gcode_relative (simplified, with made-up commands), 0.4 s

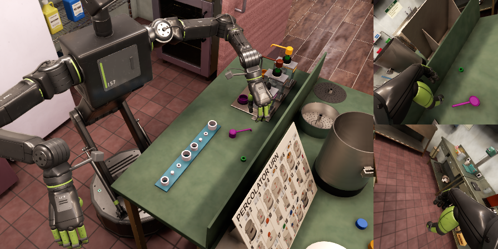R 541 -396 264, 1 0 -100, 93 -37 1, 50, tips 15 14 124, 21 79 125, 4 80 125, -12 80 122, -27 82 109. L 471 364 150, 0 0 -100, -98 21 0, 38, tips 15 -21 124, 24 -74 125, 7 -74 125, -10 -40 66, -21 -39 60. Base. Camera 1016 -423 1066, -54 43 -73, 63 78 -1

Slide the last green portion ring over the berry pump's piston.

T1 G91 G1 X0.1 Y-0.4 Z-0.2 A0.0 B0.0 C0.0 S50.6
T2 G91 G1 X39.9 Y-74.6 Z-32.2 A0.2 B-0.1 C-5.3 S38.9
